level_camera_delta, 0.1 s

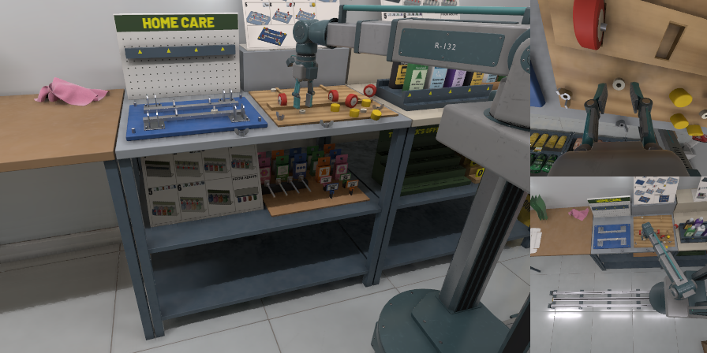R 133 359 1162, 0 100 0, 87 0 50, 38. Base. Camera 1202, 1 49 87, 100 -1 0

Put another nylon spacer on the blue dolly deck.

R501511499
